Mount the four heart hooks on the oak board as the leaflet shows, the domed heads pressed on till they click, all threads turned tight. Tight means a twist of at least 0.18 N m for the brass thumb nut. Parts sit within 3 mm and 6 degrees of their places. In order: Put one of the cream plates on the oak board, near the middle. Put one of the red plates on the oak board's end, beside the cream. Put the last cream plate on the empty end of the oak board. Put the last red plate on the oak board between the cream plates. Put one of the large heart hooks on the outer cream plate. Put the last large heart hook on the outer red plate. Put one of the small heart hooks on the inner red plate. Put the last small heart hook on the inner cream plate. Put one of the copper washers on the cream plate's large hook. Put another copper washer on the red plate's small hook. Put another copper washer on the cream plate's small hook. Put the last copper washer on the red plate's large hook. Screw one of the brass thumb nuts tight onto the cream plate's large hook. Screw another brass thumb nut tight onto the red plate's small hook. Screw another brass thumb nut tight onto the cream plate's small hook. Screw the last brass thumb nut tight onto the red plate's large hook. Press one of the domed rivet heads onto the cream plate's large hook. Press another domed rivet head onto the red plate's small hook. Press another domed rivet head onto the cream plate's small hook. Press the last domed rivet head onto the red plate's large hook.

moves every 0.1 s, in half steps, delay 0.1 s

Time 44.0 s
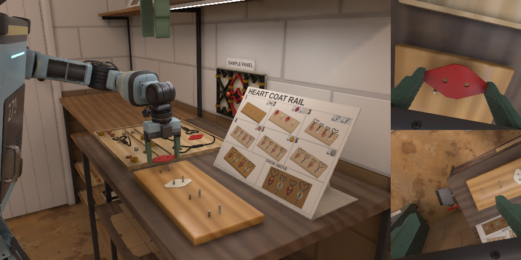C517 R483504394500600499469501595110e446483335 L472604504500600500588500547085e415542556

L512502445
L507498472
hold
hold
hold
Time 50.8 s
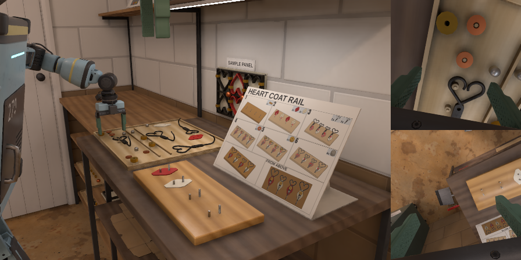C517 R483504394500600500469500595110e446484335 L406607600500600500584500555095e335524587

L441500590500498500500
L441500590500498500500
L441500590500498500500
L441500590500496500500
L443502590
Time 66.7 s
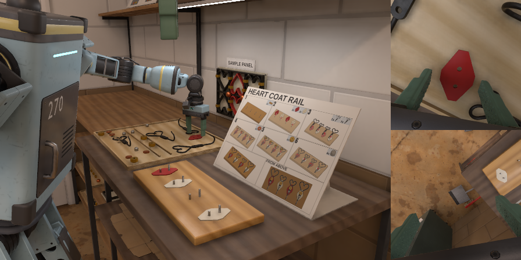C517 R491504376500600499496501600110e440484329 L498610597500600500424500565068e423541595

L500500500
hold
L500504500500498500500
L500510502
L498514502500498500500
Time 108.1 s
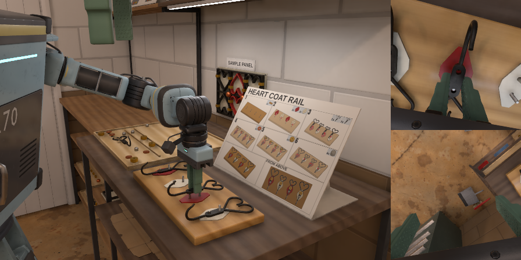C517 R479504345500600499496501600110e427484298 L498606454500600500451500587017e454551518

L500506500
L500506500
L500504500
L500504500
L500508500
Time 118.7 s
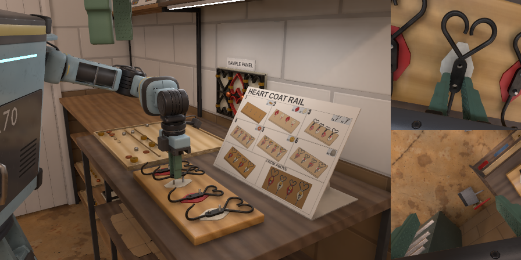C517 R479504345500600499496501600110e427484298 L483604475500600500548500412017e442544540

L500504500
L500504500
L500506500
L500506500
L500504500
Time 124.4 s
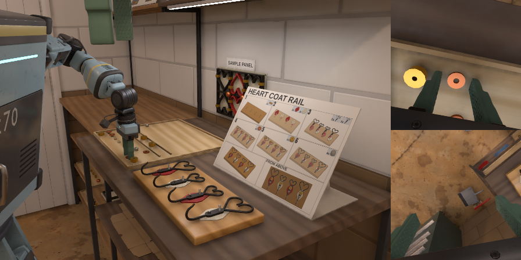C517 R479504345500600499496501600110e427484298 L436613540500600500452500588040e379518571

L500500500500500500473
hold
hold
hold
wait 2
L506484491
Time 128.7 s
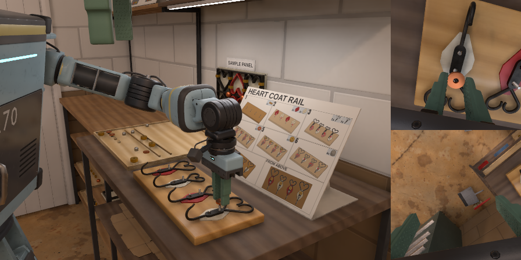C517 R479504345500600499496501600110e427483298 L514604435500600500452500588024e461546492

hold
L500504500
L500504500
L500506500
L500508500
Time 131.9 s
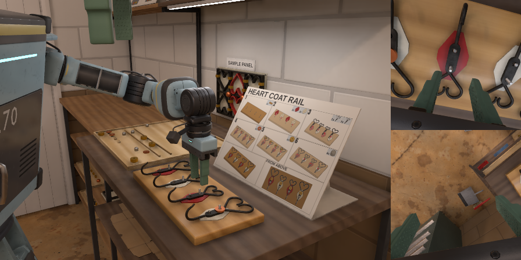C517 R479504345500600500496500600110e427483298 L499601461500600500452500588041e453548523

L452500594
L452500594
L450502592
L450502592e430478574
L452500592e427470570
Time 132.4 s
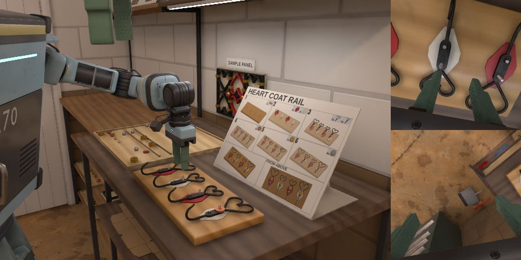C517 R479504345500600500496500600110e427483298 L486601487500600500452500588041e436547546

L452500594
L450504594
L452506592
L451510590
L452514592
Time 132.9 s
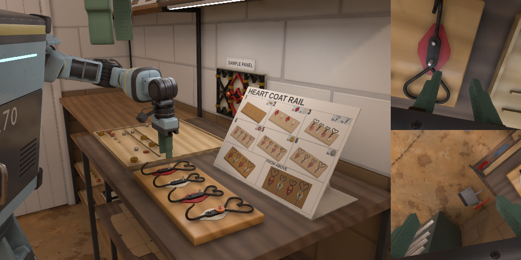C517 R479504345500600500496500600110e427483298 L473601510500600500452500588041e414539563

L454518592
L452520592
L452518592
L453518590
L456518583
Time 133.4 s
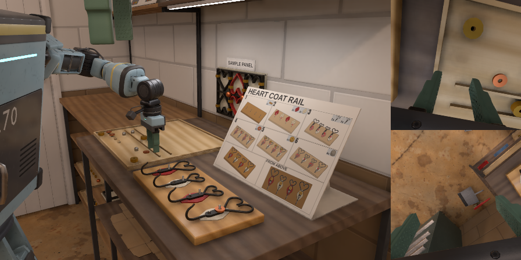C517 R479504345500600500496500600110e427483298 L459606538500600500452500588041e393528570

L467516563
L479510540
L489506518
hold
hold
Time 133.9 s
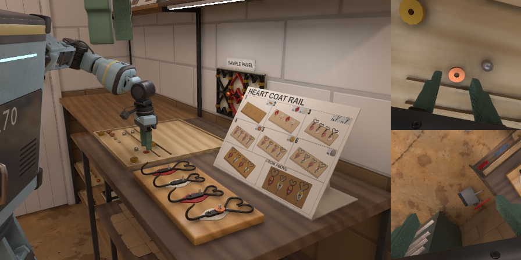C517 R479504345500600500496500600110e427483298 L451609553500600500452500588041e384521571

L500506500
L498514500
L498518500
L500516500
L500510500
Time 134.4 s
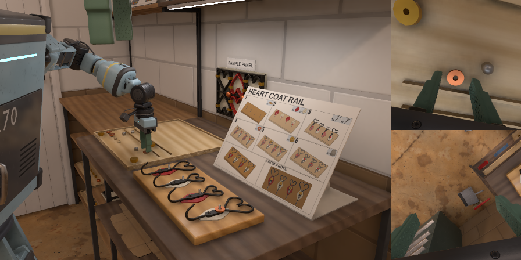C517 R479504345500600499496501600110e427483298 L450612553500600500452500588041e385522571

L500506500
hold
hold
L500500500500500500473
hold
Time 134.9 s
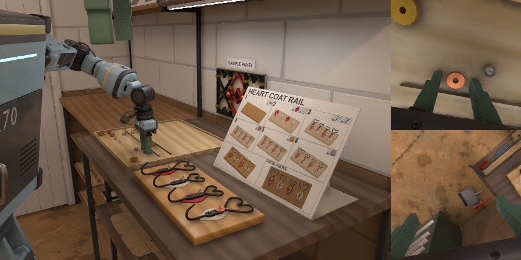C517 R479504345500600499496501600110e427483298 L450614553500600500452500588041e385523571

hold
hold
hold
hold
L508486488
L518476474
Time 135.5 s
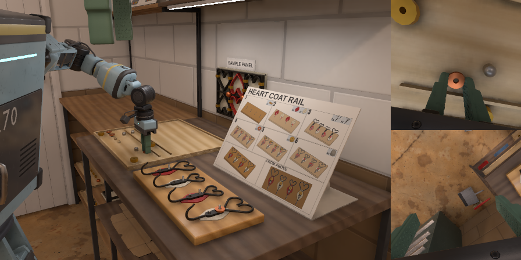C517 R479504345500600499496501600110e427483298 L450613553499600500452499588022e385523571

L536478453
L553484432
L561488422
L561490420e572540483
L563488420
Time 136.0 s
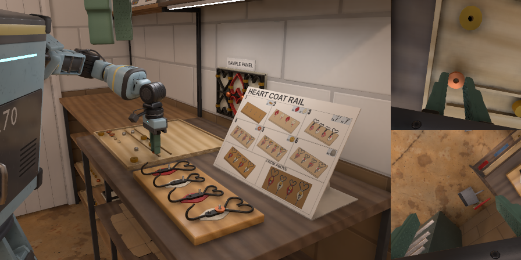C517 R479504345500600499496501600110e427483298 L463608536499600500452500588022e395530570

L563488420
L561492420
L561494420
L561494420
L561494420500500498500
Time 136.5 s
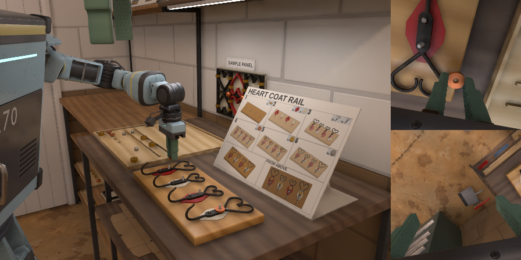C517 R479504345500600499496501600110e427483298 L480606514499600500452500588022e417541561

L558496418
L554496415
L547496412e568510437
L542494409
L536494406
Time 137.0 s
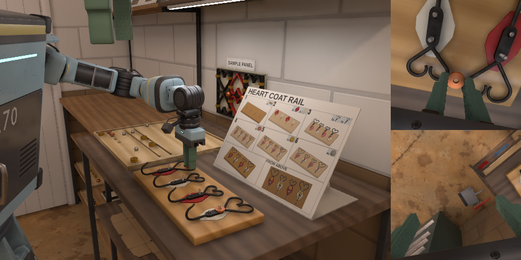C517 R479504345500600499496501600110e427483298 L495605491500600500452500588022e437547545

L530496405
L525496404
L522496407
L517498426
L511498449
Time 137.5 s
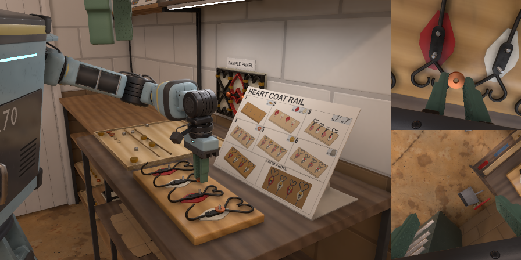C517 R479504345500600499496501600110e427483298 L502604465500600500452500588022e451550525

L506498475e513494481
hold
hold
hold
hold
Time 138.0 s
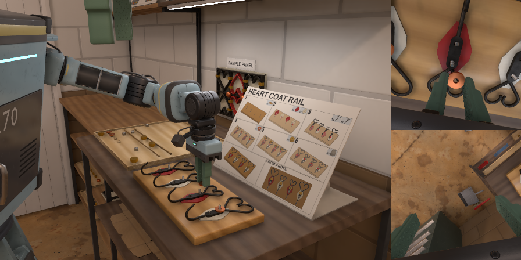C517 R479504345500600499496501600110e427484298 L503603460500600500452500588022e454549519

L497502496
L495502493
L494502491
L494502491
L494502491
L494502491
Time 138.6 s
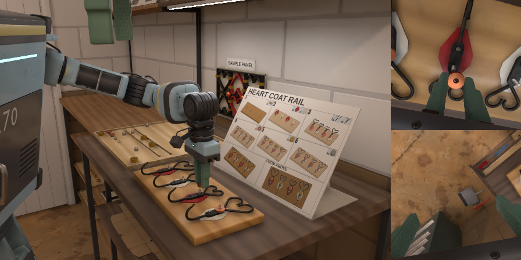C517 R479504345500600499496501600110e427484298 L502604458500600500452500588022e454550519

L494502491
L495504493
L497504494
L500504498
L500504500
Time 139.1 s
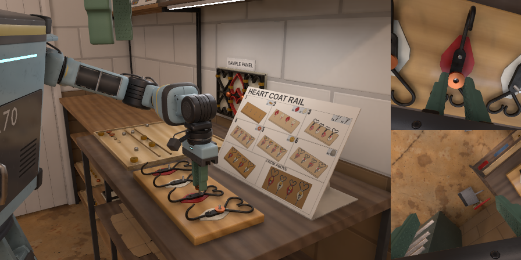C517 R479504345500600499496501600110e427484298 L501604457500600500452500588022e454550518

L500504500
L500506500
L500506500
L500508500
L500510500
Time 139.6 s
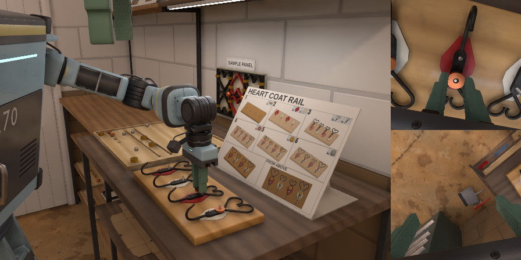C517 R479504345500600499496501600110e427484298 L501606456500600500452500588022e454551518

L500510500
L500508500
L500506500
L500506500
hold
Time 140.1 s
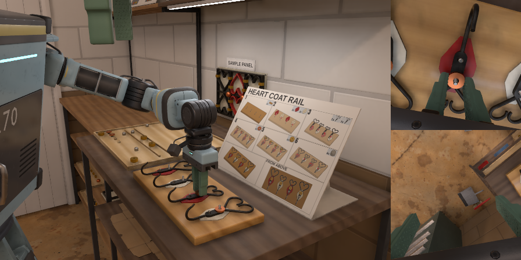C517 R479504345500600499496501600110e427484298 L501608456500600500452500588022e454552517

hold
L500502500500500500512
hold
hold
L500500500
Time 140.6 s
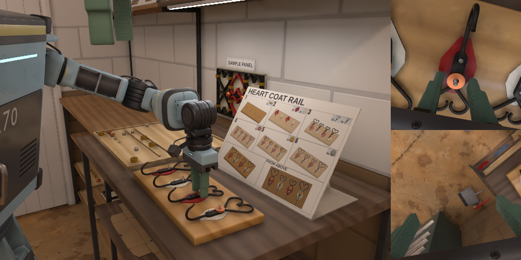C517 R479504345500600499496501600110e427484298 L501609456500600500452500588034e454552517

L497490505
L492470512
L481458530500500500507
L462464560
L448476583
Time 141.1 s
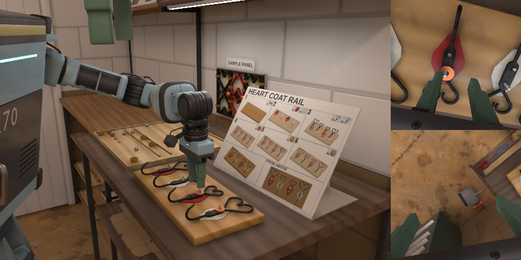C517 R479504345500600500496500600110e427484298 L498602461500600500452500588041e453550521

L441490592e445486591
L440498594
L439500592
L441502592
L441502592
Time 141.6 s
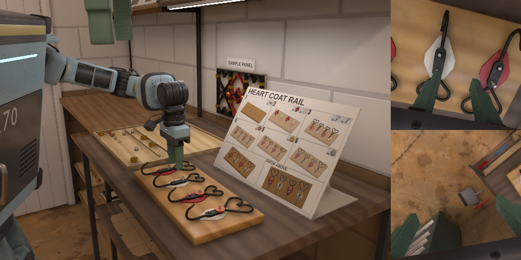C517 R479504345500600500496500600110e427484298 L482600486501600500452501588041e436547545

L440500594
L441500592
L439502592
L439504592
L441506592
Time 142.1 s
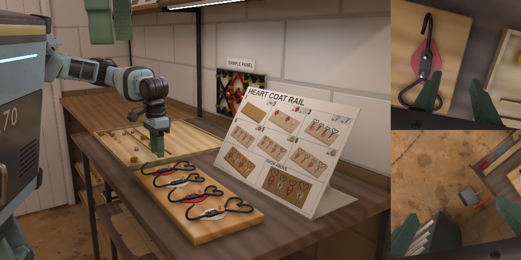C517 R479504345500600500496500600110e427484298 L465600512501600500452500588041e412539564

L441508592
L441508592
L441506592
L439506592
L441506592
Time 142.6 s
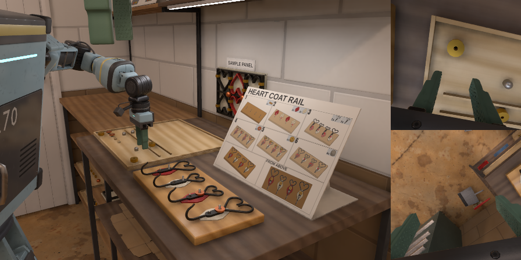C517 R479504345500600500496500600110e427484298 L449602537500600500452500588041e387523571

L441508592e432450494
L441508592
L441506592
L440506594
L439508592
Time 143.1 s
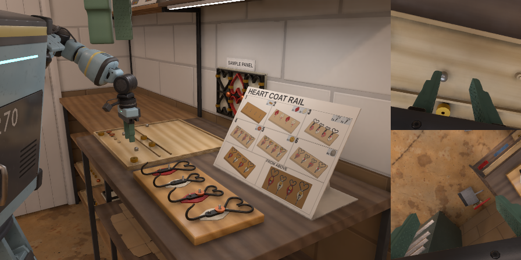C517 R479504345500600500496500600110e427484298 L432604563500600500452500588041e369509570

L441506592
L441506592
L441506592
L441506592e481500495
L441506592500500500500e484508499
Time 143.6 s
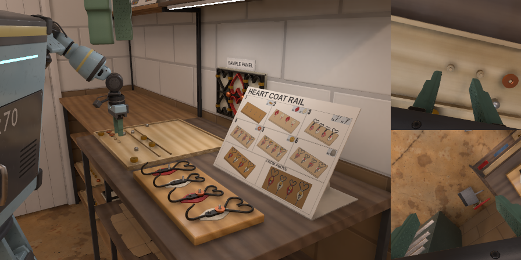C517 R479504345500600500496500600110e427484298 L416606588500600500452500588041e361502567

L449508578
L462512560
L478510536
L491504516
hold
